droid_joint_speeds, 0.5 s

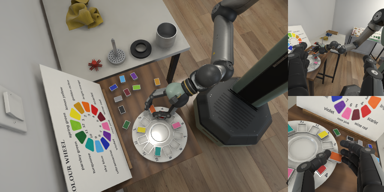R joints 5 24 -30 108 51 -60 71, 608 -312 66, 74 -34 -59, -12 -92 38, 22, tips 0 -21 145, 23 18 146, 0 18 146, -23 19 147. L joints 61 52 -60 92 -48 59 142, 516 88 327, -24 -97 -7, -97 23 10, 126, tips 0 76 145, 23 -74 147, 0 -74 147, -23 -74 147. Torso joints 760. Camera 788 -184 748, -27 -26 -93, -69 72 0

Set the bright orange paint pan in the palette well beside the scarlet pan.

[0.08, -0.07, -0.05, -0.10, 0.04, 0.03, -0.02, 0.85, 0.000, 0.000, 0.000, 0.000, 0.000, 0.000, 0.000, 0.000, 0.000, 0.000, 0.000, 0.000, 0.00, 0.00, 0.00, 0.00, 0.00, 0.00, 0.00, 0.00, 0.000, 0.000, 0.000, 0.000, 0.000, 0.000, 0.000, 0.000, 0.000, 0.000, 0.000, 0.000, 0.000]
